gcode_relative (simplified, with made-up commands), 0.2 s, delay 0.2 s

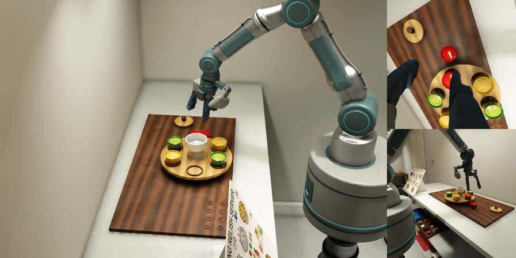R 569 -153 1015, 10 -7 -99, -77 62 -13, 67. Base. Camera 414 1546 2026, 10 -84 -53, -99 -11 0

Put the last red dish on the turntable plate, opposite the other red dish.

G91 G1 X-7.9 Y-9.9 Z-28.7 A0.4 B-0.2 C4.2 S67.1
